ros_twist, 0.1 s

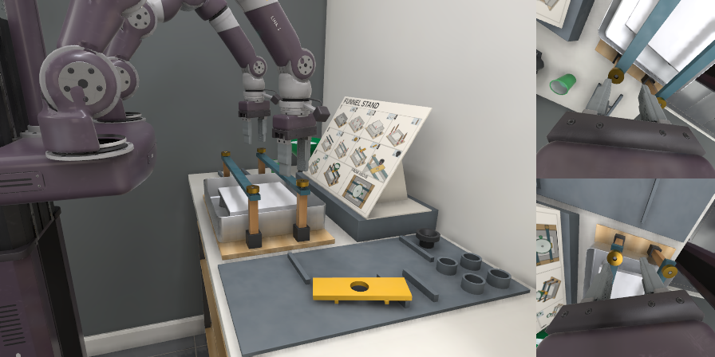R 454 -89 197, 0 1 -100, -89 -46 -1, 49. L 452 282 197, 0 0 -100, -90 -44 0, 49. Base. Camera 192 -804 406, 26 92 -30, 96 -27 -1

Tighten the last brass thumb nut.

right_twist: {linear: {x: 0.043, y: -0.005, z: 0.003}, angular: {x: -0.01, y: 0.01, z: 2.01}}
right_gripper: {position: 0.049}
left_twist: {linear: {x: 0.041, y: -0.005, z: -0.002}, angular: {x: -0.02, y: -0.06, z: 2.06}}
left_gripper: {position: 0.049}
cmd_vel: {linear: {x: 0.000, y: 0.000}, angular: {z: 0.00}}
